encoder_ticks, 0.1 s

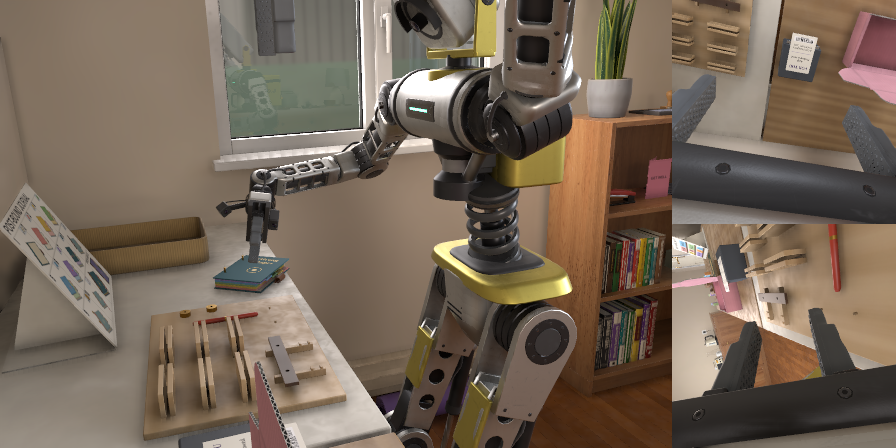R joints -7 58 -6 104 -64 62 0, 383 -241 134, 24 85 -47, 6 -49 -87, 42. L joints -22 141 50 83 -44 107 -148, 391 266 527, 0 0 -100, 0 100 0, 110. Torso joints 448. Base. Camera 494 909 504, -24 -93 -27, -97 26 -4
1973,2708,1984,3228,1324,2749,2051,42,1793,3650,2614,2993,1544,3261,366,110,448,0,0,2048

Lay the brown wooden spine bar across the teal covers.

2196,2661,1809,3247,1179,2850,2111,42,1793,3650,2615,2992,1544,3262,365,110,448,0,0,2048
